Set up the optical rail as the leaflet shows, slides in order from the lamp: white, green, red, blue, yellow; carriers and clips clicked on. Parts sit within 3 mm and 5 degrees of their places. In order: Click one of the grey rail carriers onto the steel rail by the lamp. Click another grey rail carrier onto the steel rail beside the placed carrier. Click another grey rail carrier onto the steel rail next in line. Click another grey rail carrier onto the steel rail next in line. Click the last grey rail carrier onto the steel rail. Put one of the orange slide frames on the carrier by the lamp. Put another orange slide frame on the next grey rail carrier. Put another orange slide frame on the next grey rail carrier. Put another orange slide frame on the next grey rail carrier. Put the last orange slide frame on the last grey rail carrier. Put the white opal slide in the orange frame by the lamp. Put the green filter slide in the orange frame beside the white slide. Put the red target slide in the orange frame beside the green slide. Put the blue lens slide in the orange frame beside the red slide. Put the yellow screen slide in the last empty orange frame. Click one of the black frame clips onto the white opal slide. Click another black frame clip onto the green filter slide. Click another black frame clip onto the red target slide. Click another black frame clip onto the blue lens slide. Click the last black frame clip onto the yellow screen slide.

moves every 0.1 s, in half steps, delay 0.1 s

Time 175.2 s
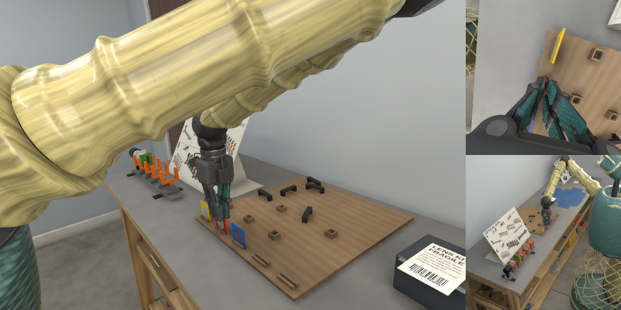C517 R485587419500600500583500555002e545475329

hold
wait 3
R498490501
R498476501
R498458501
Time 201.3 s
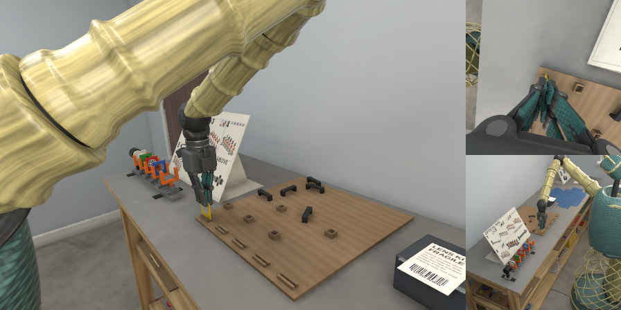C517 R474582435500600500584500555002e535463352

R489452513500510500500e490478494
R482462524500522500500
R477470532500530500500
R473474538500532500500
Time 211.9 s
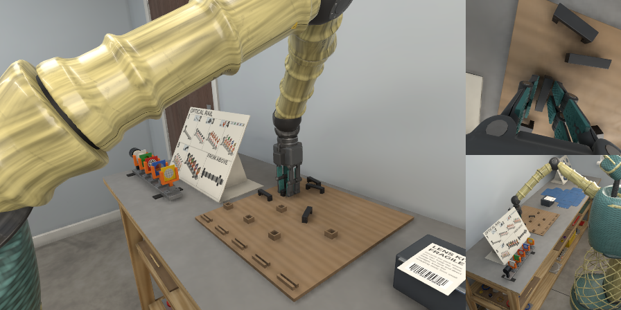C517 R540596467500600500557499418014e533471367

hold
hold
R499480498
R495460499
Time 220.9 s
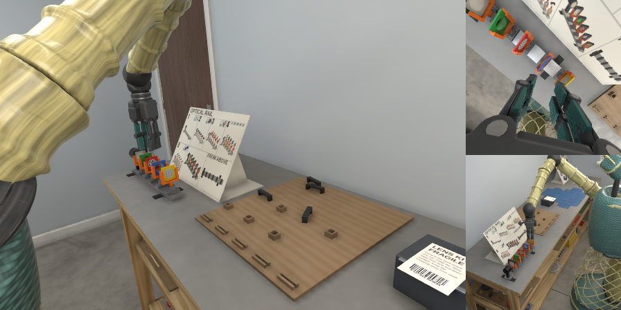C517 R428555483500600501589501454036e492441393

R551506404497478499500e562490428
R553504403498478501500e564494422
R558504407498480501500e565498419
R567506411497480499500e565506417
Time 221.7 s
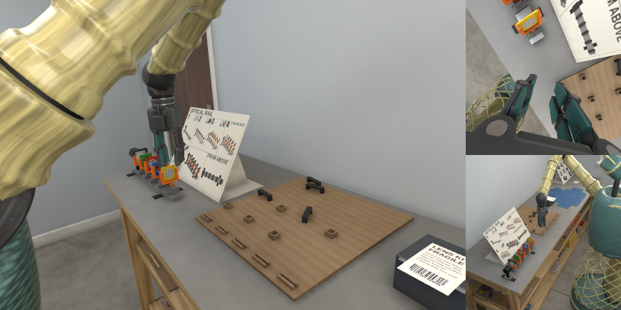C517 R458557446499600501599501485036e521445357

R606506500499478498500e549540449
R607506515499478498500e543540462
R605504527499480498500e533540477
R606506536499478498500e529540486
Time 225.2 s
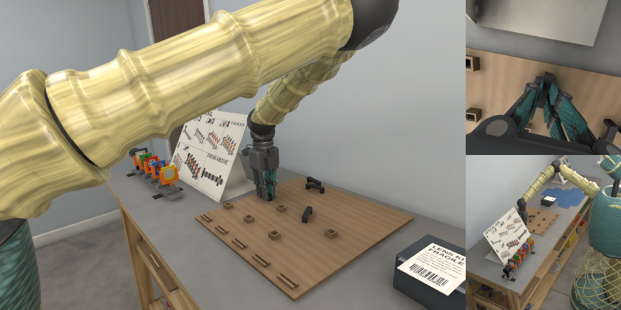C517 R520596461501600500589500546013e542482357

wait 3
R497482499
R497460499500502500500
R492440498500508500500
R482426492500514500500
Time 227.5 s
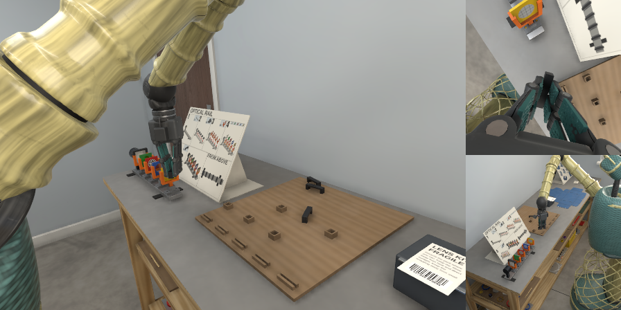C517 R449565452501600500598499479013e511445375

R445492593501524502500e441502578
R450492595501524502500e443506574
R451492597502524499500e442508572
R453492596502522499500e440510569
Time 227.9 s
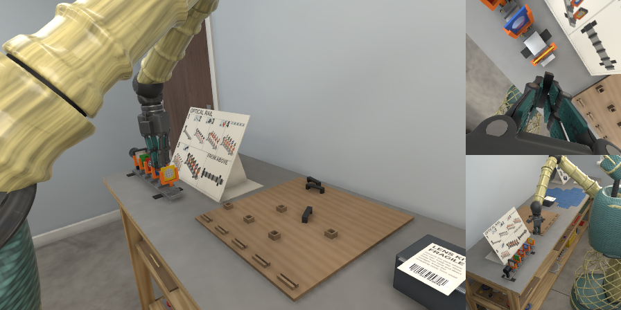C517 R437562472500600499592499461013e498445391

R452494594503522501500e439514567
R450492595503522501500e438516565
R450492595502524499500e435520564
R452494594502524499500e433524561
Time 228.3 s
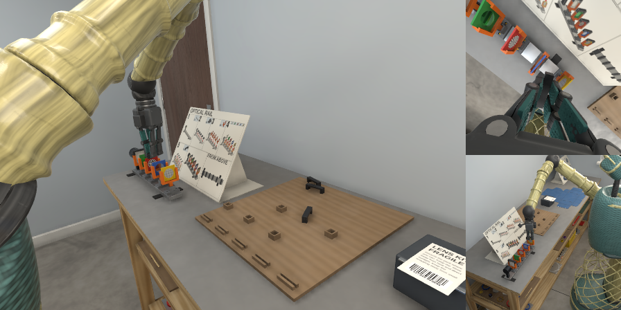C517 R426561492500600499584499446013e484449406

R451496597502522499500e431526560
R451498597503522501500e431532560
R454502593503524501500e431534557
R458510584502524499500e434538554
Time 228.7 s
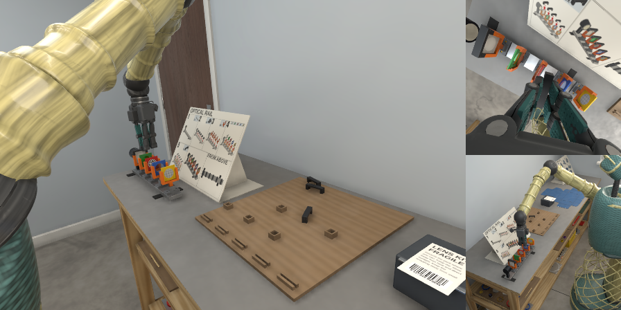C517 R415560513500600499573499432013e469456420

R467516567502524499500e444536543
R475524549502522499500e458530531
R487522526503516501500
R494518510503512501500
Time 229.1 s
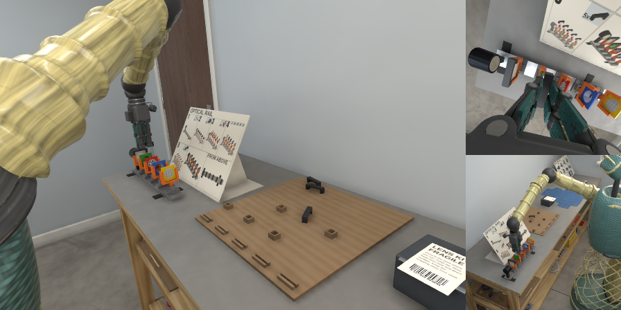C517 R409564526500600499561499421013e460463427

R499508503
R500504500
hold
hold
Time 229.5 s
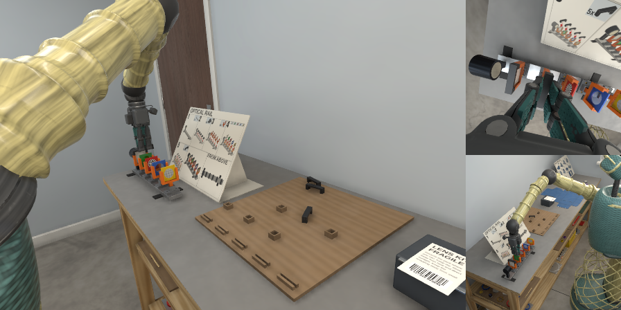C517 R408566527500600500558500418013e459464427

hold
R499504498498500504500
R498510497493500508500
R499512498493500511500
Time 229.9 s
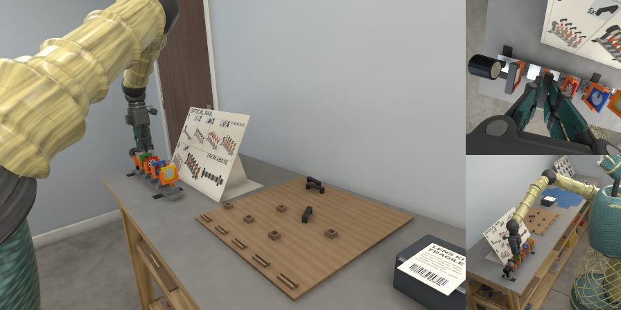C517 R408566527498600499558500418013e461465428

R500510500493500511500
R500508500495500507500
R499506498
R496504498
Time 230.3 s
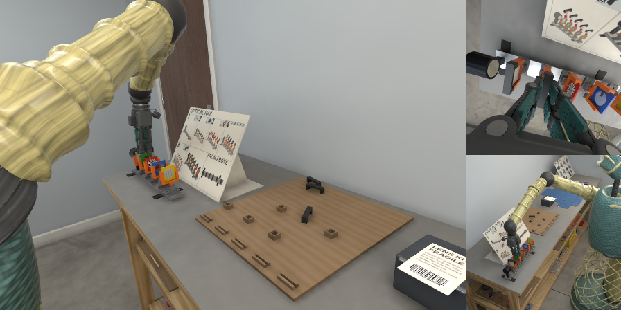C517 R408568527492599494558500418013e463469429

R495502496
R496502498503500494500
R496504498506500490500
R496504498507500489500
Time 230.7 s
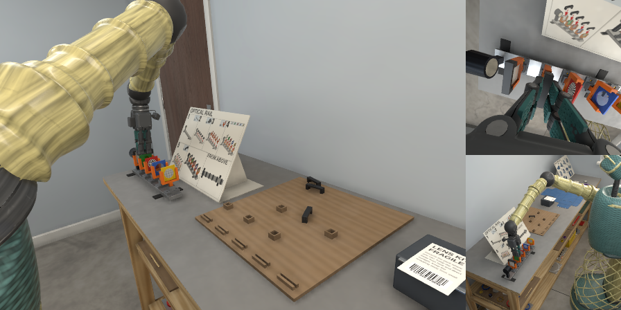C517 R408569526494600496558500418013e461467429

R499504498508500491500
R500504500505500493500e492494498
R500506500
hold
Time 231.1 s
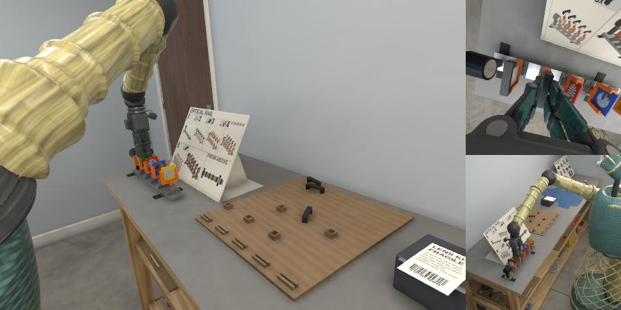C517 R407570526501600500558500418013e459465428

hold
R499500498
hold
hold
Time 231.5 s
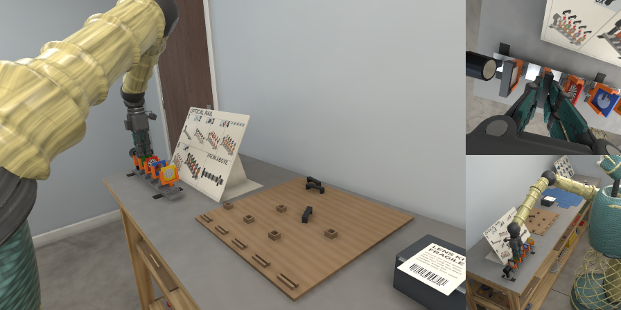C517 R407571526501600500558500418013e459465429

R500504500
R500508500
R500514500
R500516500
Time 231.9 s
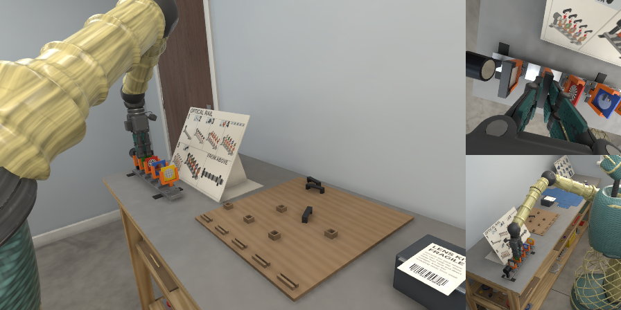C517 R407572526501600500558500418013e458466429

R500520500
hold
hold
R502508499
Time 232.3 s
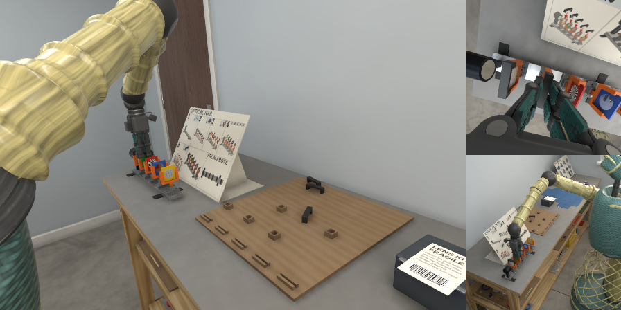C517 R407572526500600500558500418013e459466429

R500502500500500500517
R500500500
hold
R499496498
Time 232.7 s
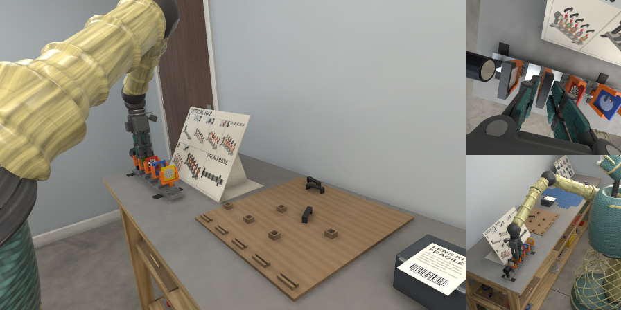C517 R407572526500600500558500418030e459466429

hold
hold
hold
R500482500
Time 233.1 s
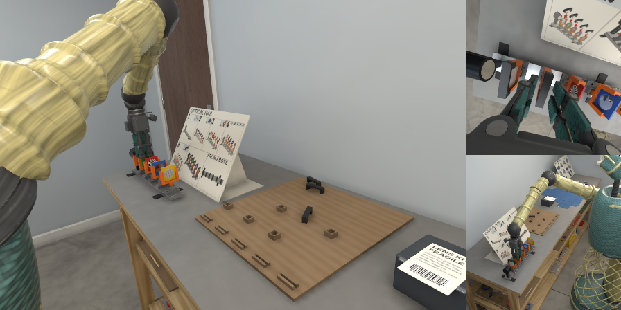C517 R407572526500600500558500418030e459466429

R503462498500500500505
R519448485500498500500e521470476
R537450468500494500500e540462466
R558464449500494500500e557458454
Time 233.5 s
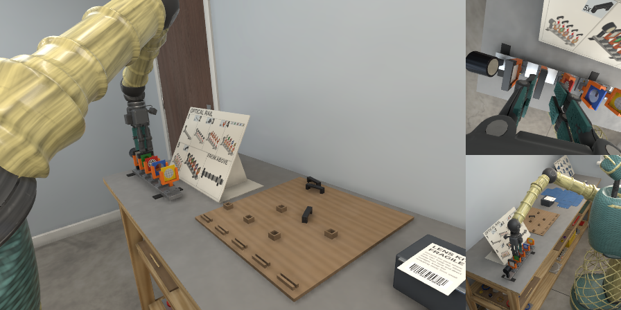C517 R411562523500600500559500419035e463459424

R571478434500494500500e569460447
R579492428498492501500e574466444
R580498429498492501500e571472443
R580506429497492499500e571478443
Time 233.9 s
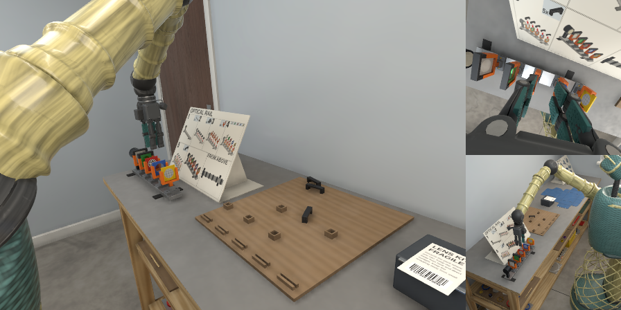C517 R428560508500600501563501423035e478451411

R580508429499492498500e570482442
R578508430500494500500e568486441
R579508428498494501500e566488437
R579508428497492499500e563490437
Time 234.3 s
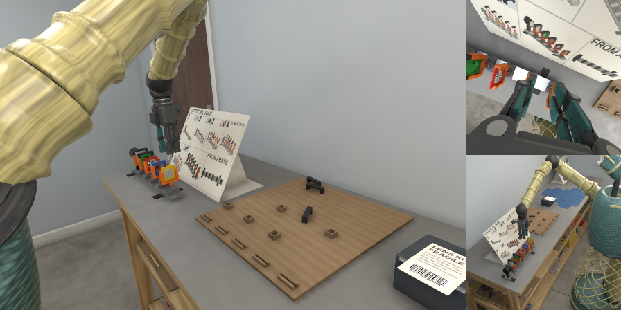C517 R445562492500600501568501426035e494447397

R580508429497492499500e562494435
R578508430498492501500e560496431
R578508430500494500500e557498431
R578508430499494498500e556500429
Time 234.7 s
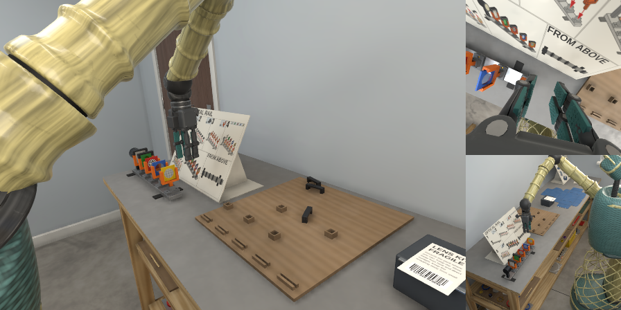C517 R463564476500600501572501430035e507446382

R578508430499492498500e555502427
R578508430497492499500e552506426
R580508431497494499500e550510423
R581508436500494500500e548512422
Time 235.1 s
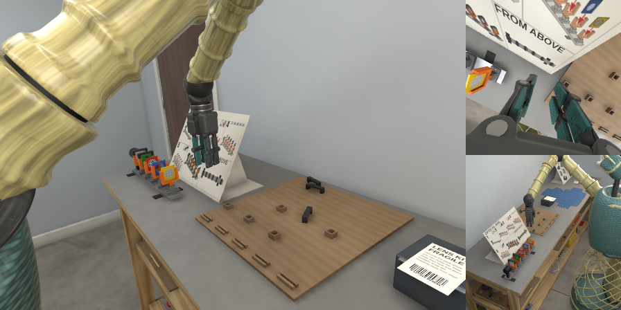C517 R480566461500600500575500434035e520448364

R582508437500492500500e547516420
R585508440499492498500e543520422
R587508443497492499500e540522424
R589508447497492499500e538524425
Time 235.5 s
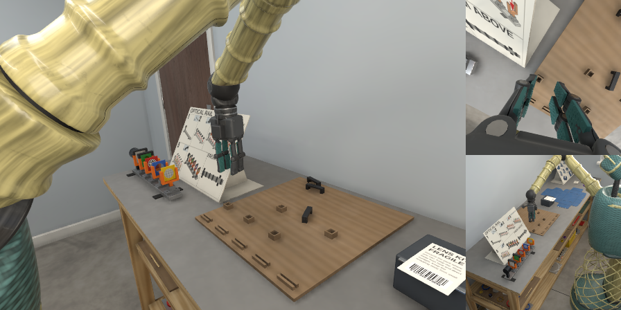C517 R499568447500600500579500439035e530452346

R590508449499494498500e535528425
R593508454499494498500e531530429
R597508456499492498500e527530434
R595512460499492498500e525532440
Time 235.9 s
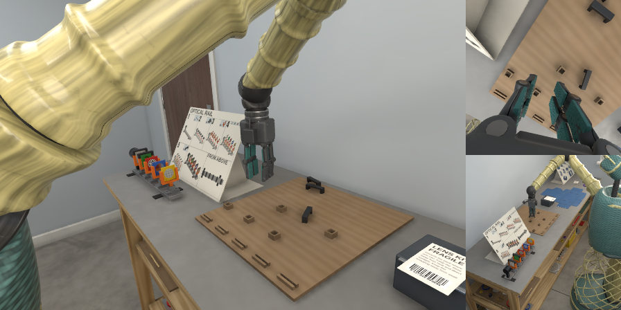C517 R520570436500600500583500444035e537459330

R594518463499494498500e523534448
R589528466500494500500e521534456
R581538468500492500500e519536469
R559544478499492498500e516532484
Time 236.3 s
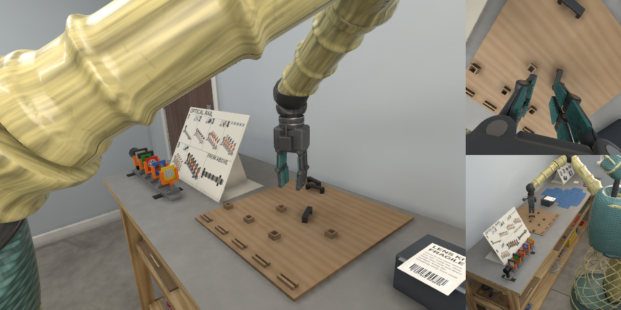C517 R540576428499600500586501449035e543467319

R534546487499494498500e512526500
R516536496499496498500e507516505
R503522498501496497500
R500510500
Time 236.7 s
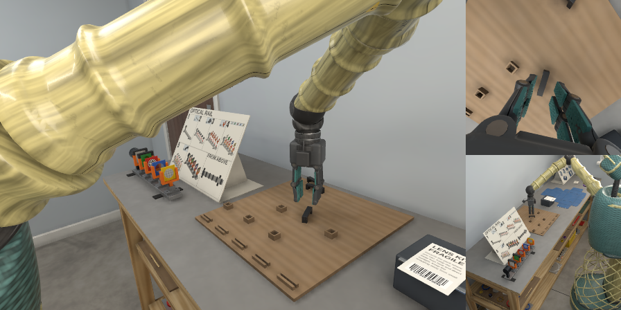C517 R545584426500600500588500452035e545472319

hold
R498498501
hold
hold
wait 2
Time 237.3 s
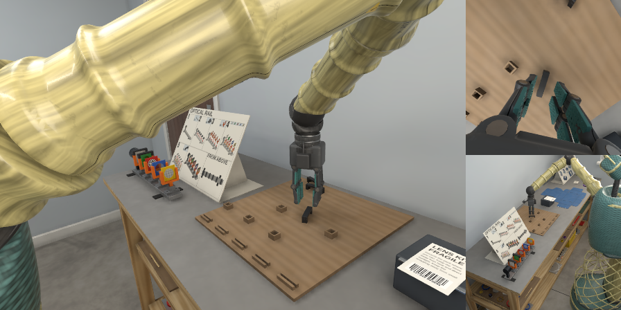C517 R545584426500600500588500452035e545472319

R499498503
hold
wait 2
R497514499
R497530499
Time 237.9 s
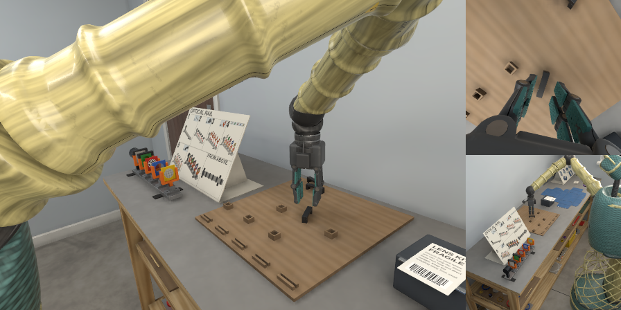C517 R545584427500600500588500452035e545472320

R498542501
R498544501e506518515
R498534501
R499522498
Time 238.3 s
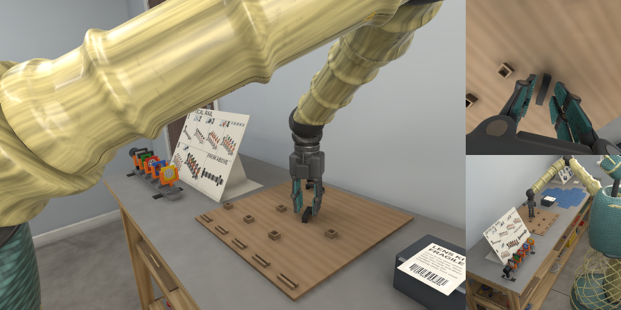C517 R545594427500600500588500452035e546475324

R498508501500500500500
hold
hold
R499500498500500500465
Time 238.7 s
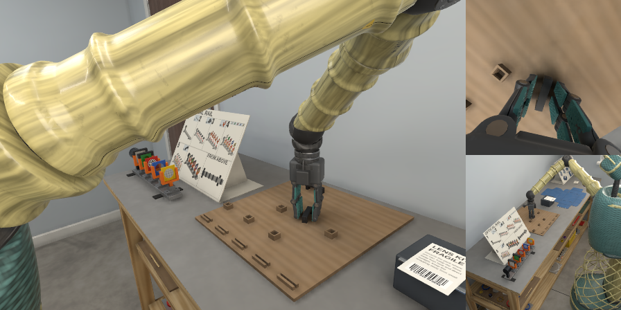C517 R545595427500600500588500452035e546475324

hold
hold
hold
hold
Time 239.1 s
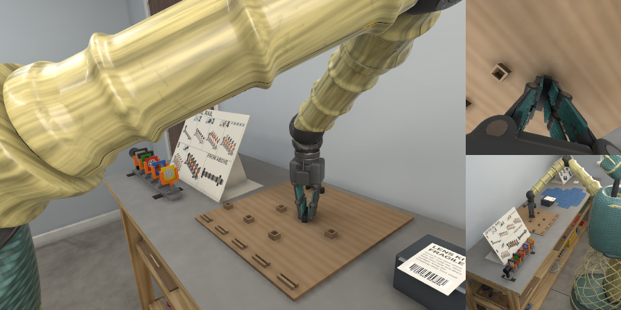C517 R545596427500600500588500452013e546475324

hold
R498480501
R492460502
R468452509500502500500e491478496
